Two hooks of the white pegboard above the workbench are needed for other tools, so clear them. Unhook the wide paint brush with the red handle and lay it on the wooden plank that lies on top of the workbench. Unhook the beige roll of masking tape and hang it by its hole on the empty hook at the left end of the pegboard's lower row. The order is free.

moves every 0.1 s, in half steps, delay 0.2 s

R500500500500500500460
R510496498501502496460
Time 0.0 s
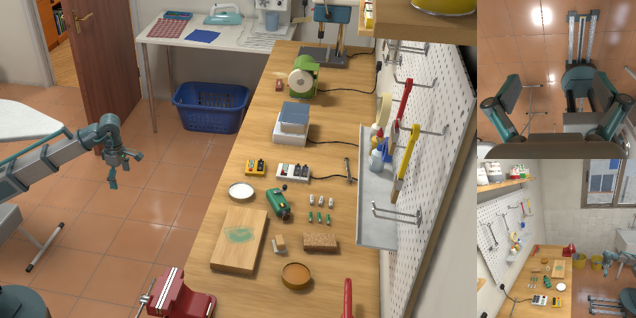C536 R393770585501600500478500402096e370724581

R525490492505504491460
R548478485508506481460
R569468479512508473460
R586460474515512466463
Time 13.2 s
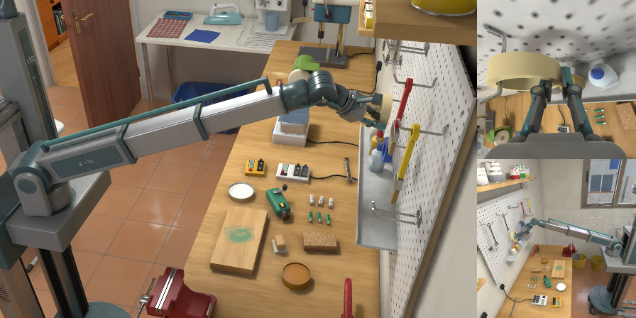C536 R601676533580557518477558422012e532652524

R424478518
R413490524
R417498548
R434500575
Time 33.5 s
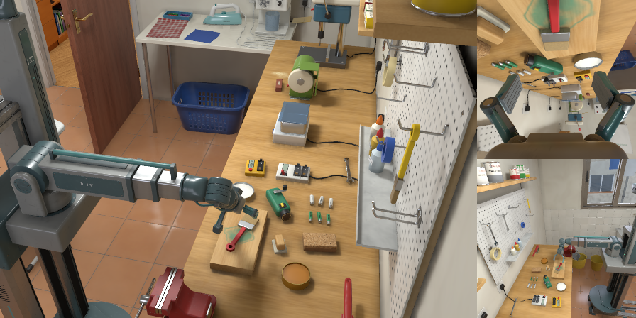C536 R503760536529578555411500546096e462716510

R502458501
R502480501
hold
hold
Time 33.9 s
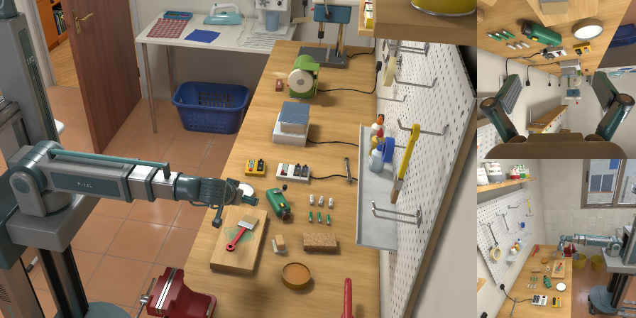C536 R504747536535565567411499547096e459711505

hold
hold
hold
hold
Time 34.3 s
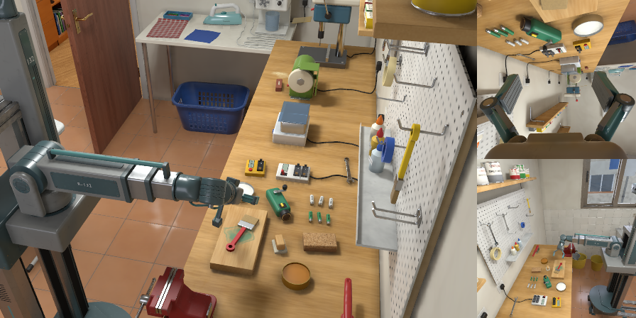C536 R504747536535565568411499546096e459711504

hold
hold
hold
hold
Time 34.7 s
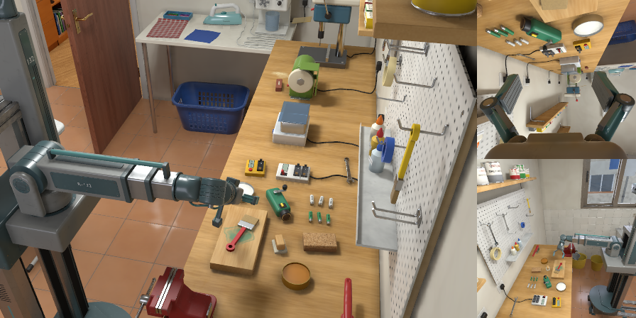C536 R504747536535564568411499546096e459711504

done
